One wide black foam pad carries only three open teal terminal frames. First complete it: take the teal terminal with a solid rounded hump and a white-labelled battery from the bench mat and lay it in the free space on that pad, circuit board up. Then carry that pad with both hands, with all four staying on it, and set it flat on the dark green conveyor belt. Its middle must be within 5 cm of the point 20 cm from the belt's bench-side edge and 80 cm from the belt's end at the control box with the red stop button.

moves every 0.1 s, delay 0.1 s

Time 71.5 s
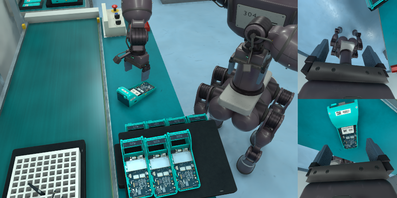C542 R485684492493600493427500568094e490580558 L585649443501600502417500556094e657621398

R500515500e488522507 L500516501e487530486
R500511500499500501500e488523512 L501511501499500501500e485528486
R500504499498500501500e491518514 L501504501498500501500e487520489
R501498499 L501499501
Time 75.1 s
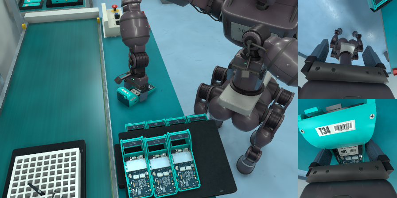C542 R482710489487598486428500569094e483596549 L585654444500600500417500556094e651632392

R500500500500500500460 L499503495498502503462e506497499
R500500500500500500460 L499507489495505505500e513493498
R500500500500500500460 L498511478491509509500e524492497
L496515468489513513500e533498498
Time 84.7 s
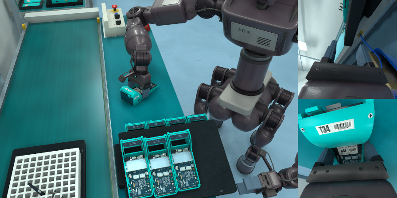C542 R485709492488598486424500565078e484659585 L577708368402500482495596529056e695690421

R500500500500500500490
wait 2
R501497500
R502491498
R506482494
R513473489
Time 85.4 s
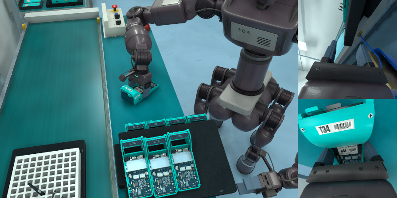C542 R486706492488598486424500565078e483658584 L577708368402500482495596529056e695690421

R521467480499498501500
R529464471497495501500
R536465465496493501500
R539467461496492501500
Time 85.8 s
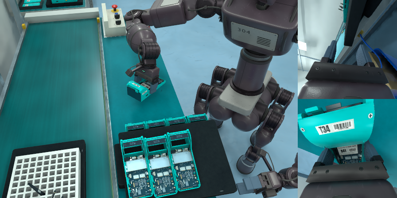C542 R498692481488598482421501561078e480660572 L577708368402500482495596529056e695690421

R540470458496492501500
R541473457496491501500
R542475456496491500500e500496439
R542476456496491500500e501489439 L500500500
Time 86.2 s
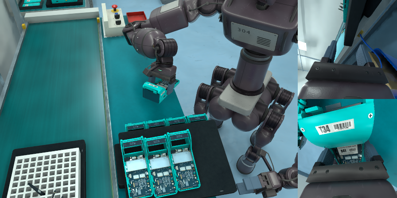C542 R517679461489596475413503549078e480664547 L577708368402500482495596529056e695690421

R541478455497490499500e503482440
R542481454498489499500e510487439
R540481452499489499500e516490439
R541483452500488499500e518483441
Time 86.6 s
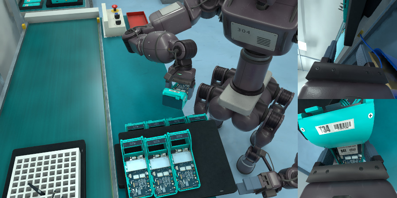C542 R532672444494596472407505537078e484658521 L577708368402500482495596529056e695690421

R539486451502487498500e520479443
R537488449504486498500e526482444
R533493448508484499500
R528498447511482500500
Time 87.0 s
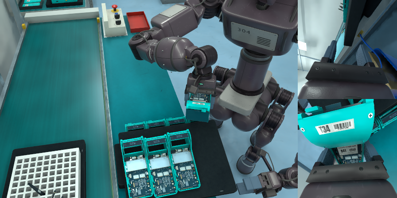C542 R548668423501598478402505517078e495651497 L577708368402500482495596529056e695690421

R520504450515481501500
R511511455517481502500e539476456
R503517459516482503500e537474463
R496522462514485503500e539481468
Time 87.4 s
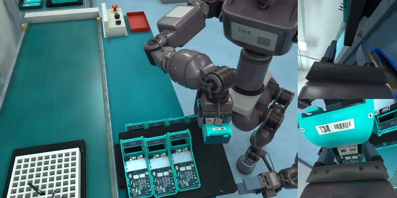C542 R554672404501600501400501491078e512642478 L577708368402500482495596529056e695690421

R496524465510490503500
R499523468505495502500
R502519473
R503513481
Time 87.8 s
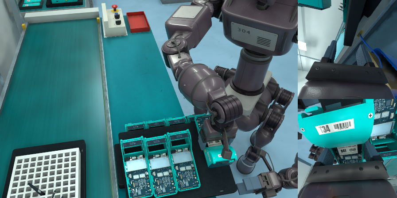C542 R554681391498599511402500481078e528639468 L577708368402500482495596529056e695690421

R502508488
hold
hold
hold
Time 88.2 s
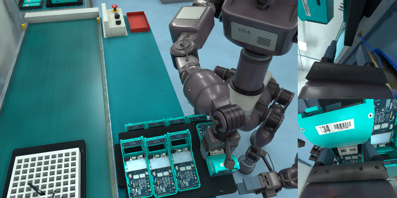C542 R555683387498599511402500481078e532639466 L577708368402500482495596529056e695690421

hold
R498505499
R496512498
R496520500
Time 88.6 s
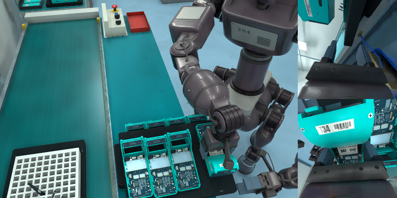C542 R554686387498599511402500481078e533640466 L577708368402500482495596529056e695690421

R497523504
R498519505
R499512504
R500506502
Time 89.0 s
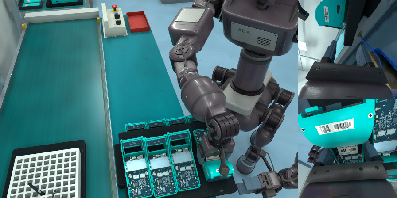C542 R553694389498599511402500481078e532645467 L577708368402500482495596529056e695690421

R500503501
hold
hold
R500501500500500500510
R500501500499500500509
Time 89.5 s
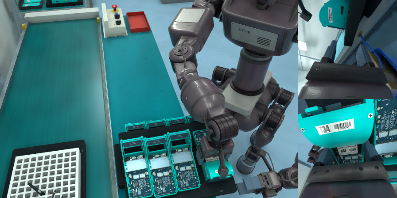C542 R553695389498599512402500481078e532646467 L577708368402500482495596529056e695690421

hold
hold
hold
hold
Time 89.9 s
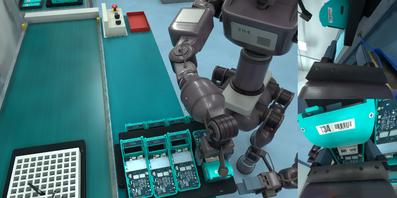C542 R553695389498599511402500481087e532646468 L577708368402500482495596529056e695690421

R500500500500500500500
hold
R500499500
R500493498
R501486496
R502475493
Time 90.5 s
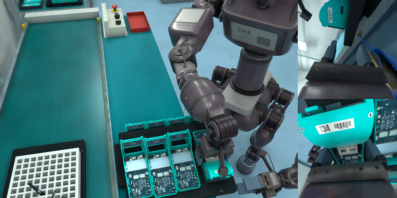C542 R553693388498599511402500481087e532644467 L577708368402500482495596529056e695690421

R502467492499499501500
R505461498495495502500e490478500
R509459508491490504500
R510463517487485507500
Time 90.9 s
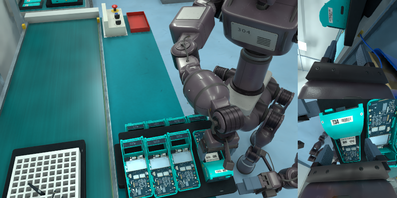C542 R555679387496600506403497477087e528636467 L577708368402500482495596529056e695690421

R513469521484482509500
R513475523483481509500
R512479524483480510500
R510483525483480511500
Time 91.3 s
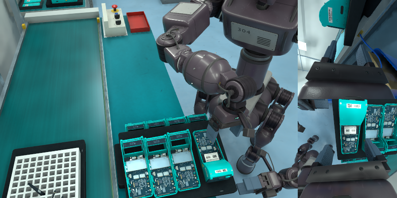C542 R560666395485597481413478456087e515633475 L577708368402500482495596529056e695690421

R509487526483481512500 L499500500
R506491527482483512500 L494500499
R504495527482483512500 L486499498
R501500527481484513500e476497522 L474498496
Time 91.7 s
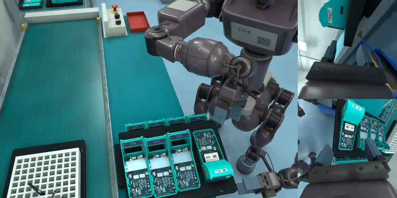C542 R563661406477584451433450445087e504632483 L575708368402500482495596529056e693691421

R498504528481485513500 L465499494
R496508529480486513500 L467500494
R494511528479486513500 L476500495
R493514528478487512500 L486500498
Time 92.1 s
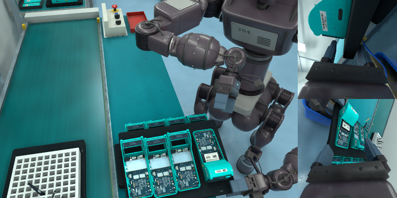C542 R562663418476562425457424451087e494634493 L563708366402500482495596529056e681691418

R492515527478488511500 L492499499
R491516524480489509500e481519532
R492515520481490508500e484517531 L499500499
R493513515484491507500e488516527
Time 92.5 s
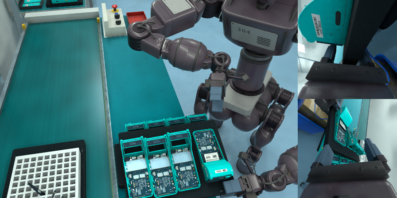C542 R559669428483533407476407471087e487642506 L560708366402500482495596529056e679691417

R495510511487493505500e491514522
R496507505492495504500
R497505502495497502500
hold
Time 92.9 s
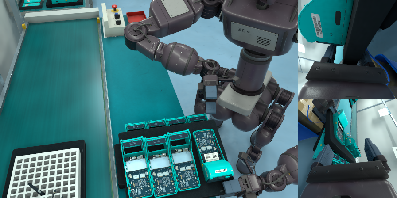C542 R557673432491516402485402486087e484646513 L560708365402500482495596529056e679691417

R499502500
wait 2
R500500500500500500469 L500500500500500500460
L500500500500500500460
L500500500500500500460
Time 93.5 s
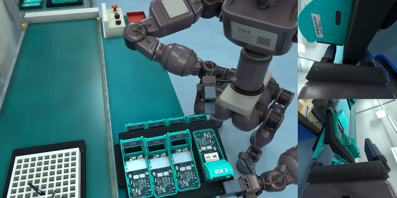C542 R556674432491515402485402486087e484646514 L560708365402500482495596529056e679691417

hold
hold
L500500500500500500460
L500499500500500500472
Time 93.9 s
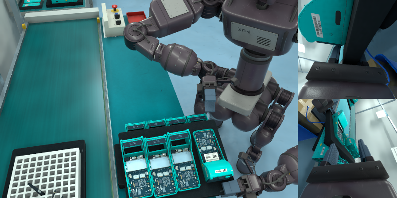C542 R556674432491515402485402486056e484646513 L560708366402501482495596529024e679691417

hold
hold
L500498500500500501500
hold
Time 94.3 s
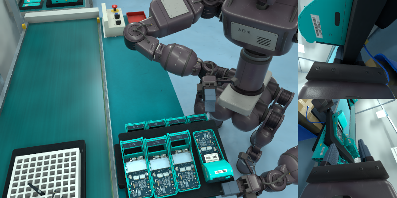C542 R556674432491515402485402486056e484646513 L560708365402501482496596529020e679690417

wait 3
L500498500
L500494499499500500500
L500489498498501499500
L500481496496501497500
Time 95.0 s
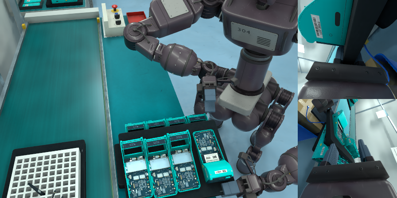C542 R556674432491515402485402486056e484646513 L560706365402503482498596528020e680688415

L499473495495502496500
L498463494493502494500
L497459494493503493500
L497463495493503494500
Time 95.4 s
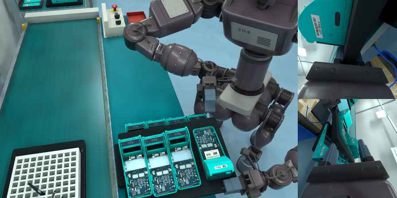C542 R556674432491515402485402486056e484646514 L559695363402510483507598521020e683671404

L497470496495503496500
L498479498497502499500
L499485499498502500500
hold
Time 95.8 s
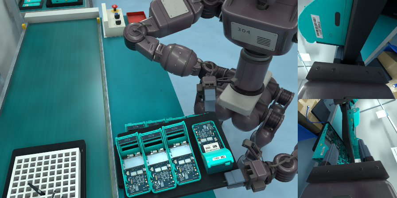C542 R556674432491515402485402486056e484646513 L558685361403517485515598514020e683658399

L500495500500501502500
hold
hold
R499501495
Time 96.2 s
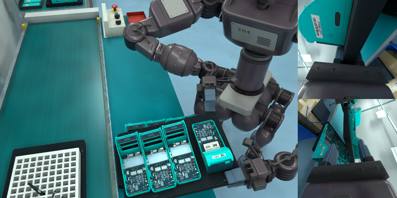C542 R556674432491515402485402486056e484646513 L558684361403518485516598513020e683658398

R498503488499499499500
R497505476
R497506468e507501485
R498505469500500499500e508499484
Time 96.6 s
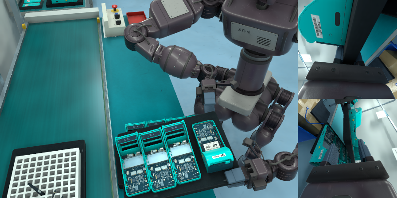C542 R555676425492514401484402487056e486647510 L558684361403518485516598513020e683658398

R498504478
R499502488
R500501493 L500497501501501503500
L500498501
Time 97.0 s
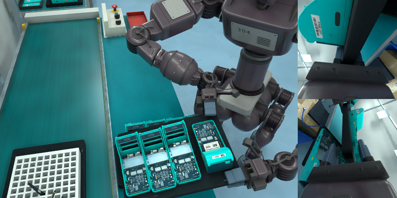C542 R554677417492514401484402487056e488647507 L558683361403518485516598512020e683658398

hold
hold
hold
hold
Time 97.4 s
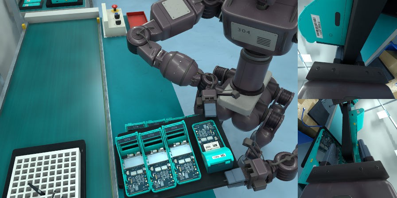C542 R554677416492515401484402487056e488647507 L558684361403518485516598513020e683658398

R500500500500500500460
R500499500500500500460
R500499501500500500460
hold
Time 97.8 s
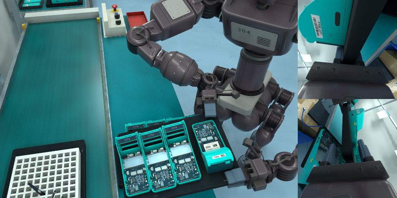C542 R554677416492515401483402487051e488647507 L558684361403518485516598513020e683658398

R501500501500500500460 L500498501501501504500
R501500500500500500471
R501501500500500500500 L500497501
hold
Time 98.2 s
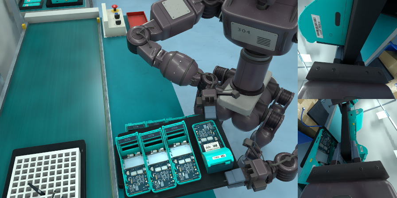C542 R554677416492514401484402488020e488647507 L558684361403517485515598513020e683659399

hold
L500496501502501503500
hold
hold
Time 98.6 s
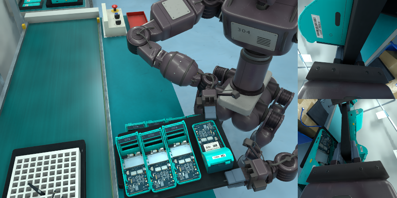C542 R554677416492513401484402488020e488647507 L558684360403517485515598512020e683659399

R500499501 L500494502501501504500
R500496501500500500500 L499490502
R498490503499500501500 L497482504500501505500
R496484507498500502500 L495474507498501507500
R490480512497499504500 L489469513497501508500
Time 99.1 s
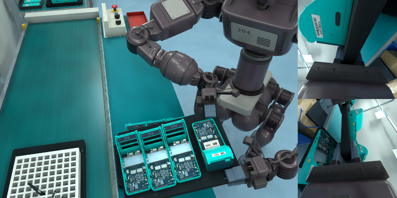C542 R554673417492511401484402490020e486646508 L557679362403517484515598510020e683655397

R483479518496499504500e485481521 L482466519497501508500
R475480527497500504500e481478532 L474468528497501508500
R468481533497500504500e479478544 L467471535498502508500
R463485538498500503500e479478553 L462476539498502507500
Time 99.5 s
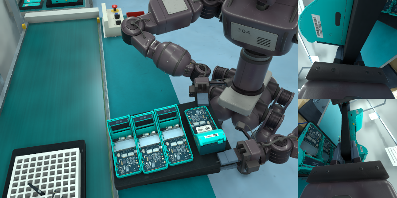C542 R544665427492504400489401497020e479639522 L548667371402511483511599504020e678650395

R461489539499500502500e482477558 L459482541499502507500
R460494540500501502500e487478562 L459488542
R460496540e491477564 L459490542
R459497541e496475563 L458492543
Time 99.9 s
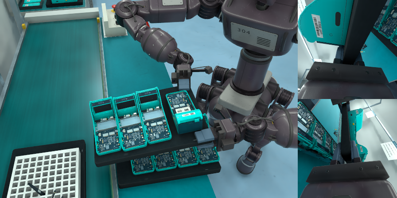C542 R527662444493502400490401499020e473630547 L531663388402510482510600502020e663648394

R459500541501501501500e501473562 L458497543
R459501540e506471560 L458498542
R460498541e511470556 L459494542
R459498541501501501500 L459494543501502505500
